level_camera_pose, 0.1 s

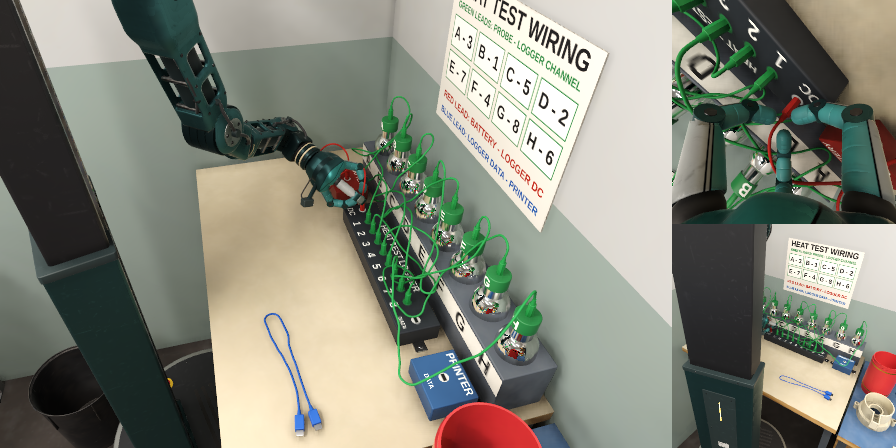R 68 724 927, 74 67 -4, -25 34 91, 22, tips 0 -18 136, 16 9 137, -18 11 136. Base. Camera 797, 1 65 76, 100 -1 0
R517681482574567496475534591022t500500500i500500500m500500500 B500500500

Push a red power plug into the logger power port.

R512675481574567497476530592022t500499500i501500500m502499501
